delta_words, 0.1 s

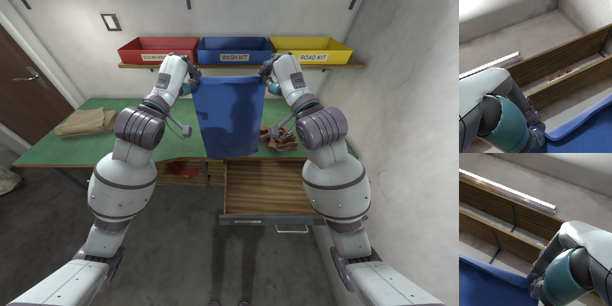R 113 203 509, -30 36 89, -11 -93 34, 0, tips 19 52 152, 29 68 155, 6 65 153. L -110 205 511, 29 36 89, -11 93 -34, 0, tips 20 -47 153, 30 -63 155, 6 -62 154. Base. Head 0 49. Camera 1464, 0 75 66, 100 0 0

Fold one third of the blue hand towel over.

R right 1 down 32 near 2 tipnear 1t506529486i500475489m501493496 L down 32 near 2 tipnear 2 tipleft 1t505466485i499525488m501510495 B500500500
